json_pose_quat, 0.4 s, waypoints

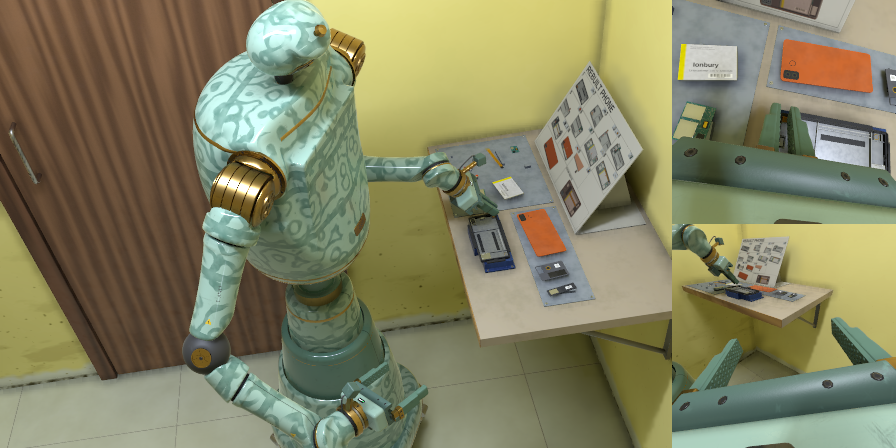R 322 -270 912, 46 88 -7, 87 -43 24, 110. L 364 323 875, 60 29 -75, 44 -90 0, 10. Base. Camera 741 -1170 2285, -36 64 -68, 92 37 -14
{"right": {"position": [0.322, -0.270, 0.912], "rotation": [0.279, -0.574, -0.454, -0.622], "gripper": 0.110}, "left": {"position": [0.364, 0.323, 0.875], "rotation": [0.081, -0.911, -0.208, -0.346], "gripper": 0.010}, "base": [0.000, 0.000, 0.000]}

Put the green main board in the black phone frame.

{"right": {"position": [0.322, -0.270, 0.911]}, "left": {"position": [0.340, 0.356, 0.895], "rotation": [0.058, -0.942, -0.207, -0.259], "gripper": 0.045}, "base": [0.000, 0.000, -0.001]}
